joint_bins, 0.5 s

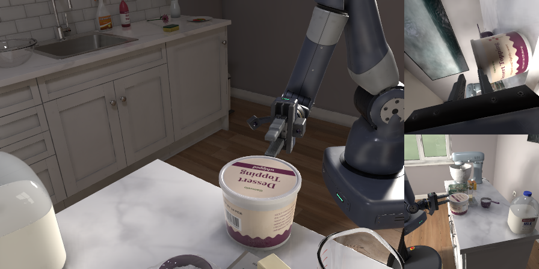R joints 3 28 135 -66 -83 105, 376 185 137, 47 88 0, 0 0 -100, 30. Torso joints 479. Camera 526 815 487, -2 -89 -45, -100 5 -5

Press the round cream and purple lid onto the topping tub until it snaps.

112 77 115 108 191 193 0 128
